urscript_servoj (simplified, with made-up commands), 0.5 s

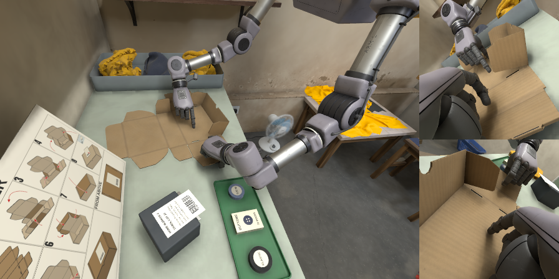R joints 26 -1 50 -143 79 82, 500 -59 12, -1 1 -100, 0 100 1, 74, tips 15 -14 122, 26 106 124, 5 44 74, -11 40 66, -27 37 60. L joints 13 16 56 -108 75 77, 465 185 14, 7 -27 -96, -23 93 -28, 28, tips 15 -16 108, 24 -76 110, 5 -44 75, -11 -40 66, -27 -38 60. Torso joints 531. Base. Camera 669 618 566, -28 -66 -70, -94 33 7
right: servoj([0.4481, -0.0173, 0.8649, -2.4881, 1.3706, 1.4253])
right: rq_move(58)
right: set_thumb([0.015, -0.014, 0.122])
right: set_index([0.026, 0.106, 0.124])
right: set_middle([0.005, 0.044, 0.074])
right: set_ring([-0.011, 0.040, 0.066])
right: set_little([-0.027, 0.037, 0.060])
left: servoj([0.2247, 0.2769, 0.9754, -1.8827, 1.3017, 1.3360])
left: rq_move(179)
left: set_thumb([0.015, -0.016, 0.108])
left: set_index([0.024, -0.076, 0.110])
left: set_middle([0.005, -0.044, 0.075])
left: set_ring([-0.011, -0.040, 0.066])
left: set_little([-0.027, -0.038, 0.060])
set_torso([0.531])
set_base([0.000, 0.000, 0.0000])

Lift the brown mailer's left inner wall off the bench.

right: servoj([0.4480, -0.0159, 0.8142, -2.4910, 1.3238, 1.3899])
right: rq_move(97)
right: set_thumb([0.008, -0.007, 0.123])
right: set_index([0.024, 0.091, 0.127])
right: set_ring([-0.011, 0.039, 0.066])
right: set_little([-0.027, 0.038, 0.060])
left: servoj([0.1836, 0.2564, 1.2347, -1.8805, 1.3572, 1.5389])
left: set_middle([0.005, -0.043, 0.075])
left: set_ring([-0.011, -0.039, 0.066])
set_torso([0.529])
